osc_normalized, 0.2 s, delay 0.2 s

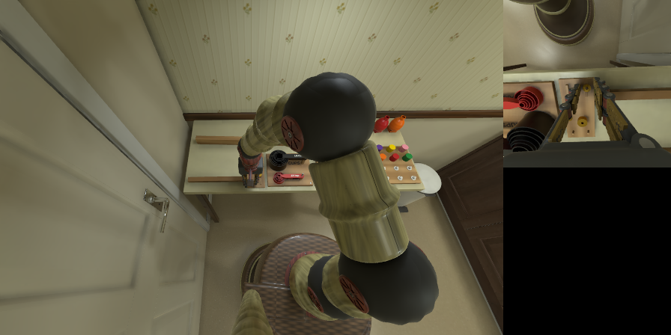R 401 236 32, -1 -1 -100, -12 99 -1, 28. Camera 39 201 866, 46 4 -89, 10 -100 0

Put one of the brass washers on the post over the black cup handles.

[0.000, 0.000, 0.000, 0.000, 0.000, 0.000, 0.80]
